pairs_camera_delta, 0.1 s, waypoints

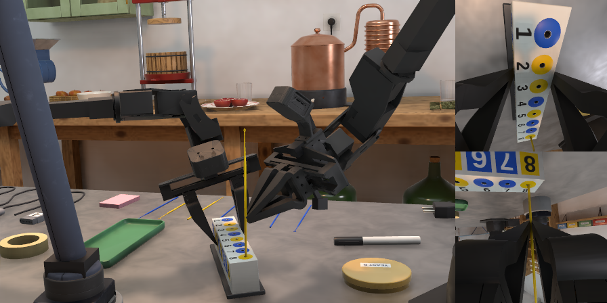R 32 78 737, -76 57 -30, 43 9 -90, 2. L 0 123 860, 30 95 5, 95 -30 10, 39. Camera 1113, -4 -98 -18

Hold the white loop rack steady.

R: position x=+0 y=+1 z=+0 rotation rx=-0.1 ry=+0.0 rz=-0.1 grip=-2 | L: position x=+1 y=+1 z=+0 rotation rx=+0.1 ry=+0.6 rz=+0.1 grip=-10
